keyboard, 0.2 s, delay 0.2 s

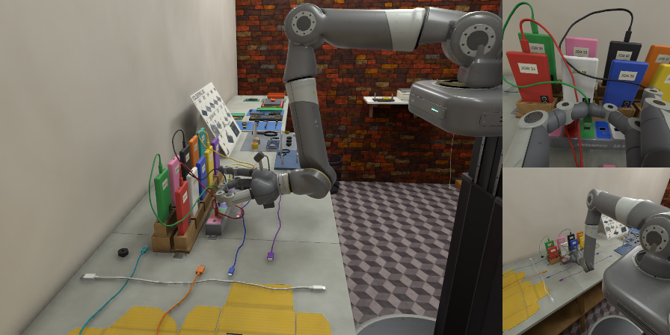R -100 445 1011, -97 18 13, 13 -3 99, 0, tips 0 -8 159, 30 107 171, 0 11 161, -30 126 156. Base. Camera 1338, 0 34 94, 100 1 0

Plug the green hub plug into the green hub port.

> f4 j1
